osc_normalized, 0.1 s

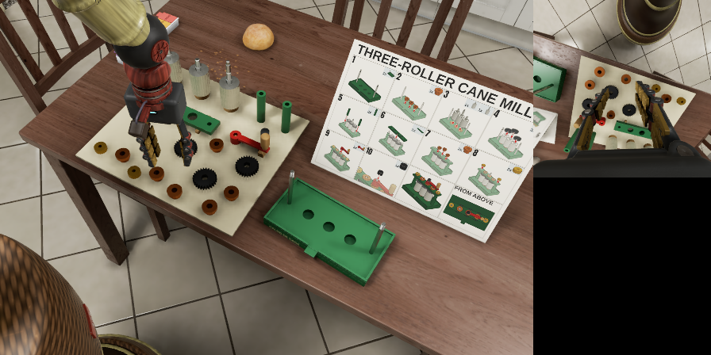R 443 216 165, 0 0 -100, -82 57 0, 55. Camera 356 -373 898, 26 51 -82, 90 -44 1

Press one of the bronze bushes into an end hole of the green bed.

[-0.008, 0.016, -0.073, -0.003, 0.000, 0.229, 0.25]
